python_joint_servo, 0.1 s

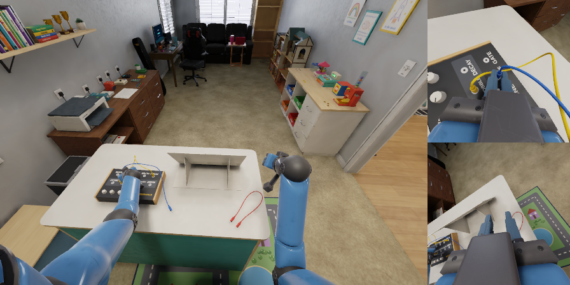R joints -2 14 132 0 -102 22, 554 -200 364, 71 2 -71, -24 -93 -27, 30. L joints 24 35 37 -45 -30 57, 666 566 83, 52 61 -60, 76 -65 1, 11. Torso joints 792. Base. Camera 91 4 887, 74 4 -67, 6 -100 0
right.servo_j([-0.032, 0.248, 2.296, -0.001, -1.772, 0.386])
right.gripper.move(0.030)
left.servo_j([0.419, 0.609, 0.648, -0.780, -0.518, 0.991])
left.gripper.move(0.011)
torso.move(0.792)
base.move(0.000, 0.000, 0.000)

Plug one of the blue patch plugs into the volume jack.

right.servo_j([-0.039, 0.253, 2.285, -0.007, -1.769, 0.389])
left.servo_j([0.422, 0.676, 0.483, -0.881, -0.458, 1.111])
left.gripper.move(0.000)
